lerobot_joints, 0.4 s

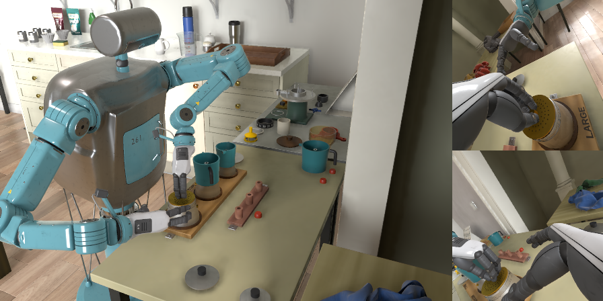R joints -2 49 18 111 120 -66 10, 405 -264 142, -23 92 -31, 97 25 0, 96, tips 15 -12 123, 24 105 125, 7 107 125. L joints 119 1 -110 114 60 -45 71, 371 -131 108, -1 0 -100, -50 86 0, 4, tips 16 -37 124, 23 -57 125, 7 -54 125. Torso joints 218. Base. Camera 937 -996 740, -39 81 -44, 90 43 -2
{"right_j1.pos": -2.2, "right_j2.pos": 49.2, "right_j3.pos": 17.9, "right_j4.pos": 111.0, "right_j5.pos": 120.3, "right_j6.pos": -66.1, "right_j7.pos": 10.0, "right_grip.pos": 100, "right_thumb_x.pos": 15.0, "right_thumb_y.pos": -12.3, "right_thumb_z.pos": 122.9, "right_index_x.pos": 23.6, "right_index_y.pos": 104.5, "right_index_z.pos": 124.7, "right_middle_x.pos": 6.5, "right_middle_y.pos": 106.5, "right_middle_z.pos": 125.4, "left_j1.pos": 119.4, "left_j2.pos": 0.8, "left_j3.pos": -110.2, "left_j4.pos": 113.9, "left_j5.pos": 60.4, "left_j6.pos": -45.5, "left_j7.pos": 71.2, "left_grip.pos": 4, "left_thumb_x.pos": 15.7, "left_thumb_y.pos": -37.0, "left_thumb_z.pos": 124.1, "left_index_x.pos": 23.4, "left_index_y.pos": -56.9, "left_index_z.pos": 124.8, "left_middle_x.pos": 6.6, "left_middle_y.pos": -54.5, "left_middle_z.pos": 124.8, "t1.pos": 218.0, "forward.pos": 0.0, "left.pos": 0.0, "turn_left.pos": 0.0}

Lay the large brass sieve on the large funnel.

{"right_j1.pos": -2.2, "right_j2.pos": 49.2, "right_j3.pos": 17.9, "right_j4.pos": 111.0, "right_j5.pos": 120.3, "right_j6.pos": -66.1, "right_j7.pos": 10.0, "right_grip.pos": 100, "right_thumb_x.pos": 14.9, "right_thumb_y.pos": -12.0, "right_thumb_z.pos": 123.5, "right_index_x.pos": 23.6, "right_index_y.pos": 106.0, "right_index_z.pos": 124.9, "right_middle_x.pos": 6.5, "right_middle_y.pos": 106.7, "right_middle_z.pos": 125.4, "left_j1.pos": 119.1, "left_j2.pos": 0.7, "left_j3.pos": -110.3, "left_j4.pos": 113.9, "left_j5.pos": 60.0, "left_j6.pos": -45.5, "left_j7.pos": 71.3, "left_grip.pos": 1, "left_thumb_x.pos": 16.7, "left_thumb_y.pos": -41.0, "left_thumb_z.pos": 123.1, "left_index_x.pos": 23.4, "left_index_y.pos": -54.9, "left_index_z.pos": 124.8, "left_middle_x.pos": 6.6, "left_middle_y.pos": -53.4, "left_middle_z.pos": 124.8, "t1.pos": 218.0, "forward.pos": 0.0, "left.pos": 0.0, "turn_left.pos": 0.0}
